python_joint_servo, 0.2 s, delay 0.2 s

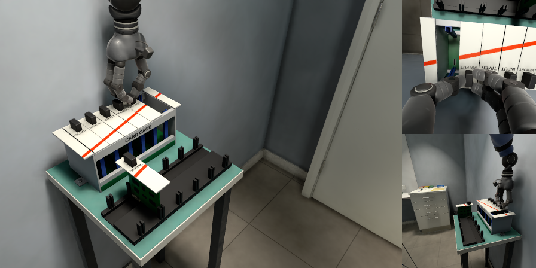R joints 113 18 -125 78 -64 29 64, 916 -101 147, -1 6 -100, 5 100 6, 9, tips 0 -17 176, 15 15 177, -15 15 178. Torso joints 647. Camera 275 429 652, 46 -63 -62, -79 -62 4
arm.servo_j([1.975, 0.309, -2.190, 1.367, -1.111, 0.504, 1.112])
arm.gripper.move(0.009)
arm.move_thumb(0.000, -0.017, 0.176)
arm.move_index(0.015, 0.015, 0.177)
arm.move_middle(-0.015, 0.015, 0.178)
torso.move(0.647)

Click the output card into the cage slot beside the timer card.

arm.servo_j([1.974, 0.309, -2.191, 1.367, -1.112, 0.503, 1.111])
arm.gripper.move(0.012)
arm.move_thumb(0.000, -0.019, 0.176)
arm.move_index(0.015, 0.017, 0.178)
arm.move_middle(-0.015, 0.017, 0.178)
